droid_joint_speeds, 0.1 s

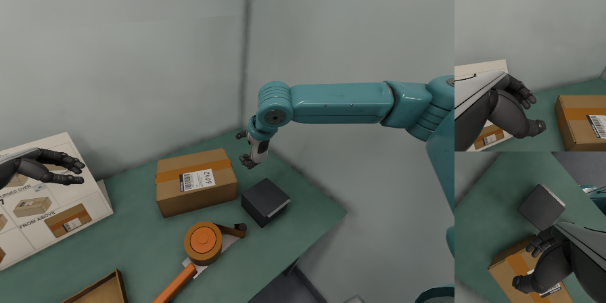R joints 104 54 -98 116 75 -72 -127, 540 -231 226, 83 17 -53, -52 -11 -85, 50, tips 15 14 124, 21 79 125, 4 79 125. L joints 57 55 -39 115 62 -64 74, 547 188 272, 8 -66 -74, -98 -20 8, 34, tips 15 -22 125, 21 -71 126, 4 -71 126. Torso joints 285. Base. Head -21 41. Camera 155 -31 588, 70 -27 -66, -37 -93 0

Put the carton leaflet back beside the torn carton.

[0.03, -0.02, 0.03, 0.19, -0.02, -0.09, 0.20, 0.48, 0.000, 0.000, 0.000, 0.000, 0.000, 0.000, 0.000, 0.000, 0.000, -0.47, 0.69, 0.48, -0.07, 0.65, 0.40, 0.10, 0.64, 0.000, 0.000, 0.000, 0.000, 0.000, 0.000, 0.000, 0.000, 0.000, 0.000, 0.000, 0.000, 0.00, 0.00, 0.00]
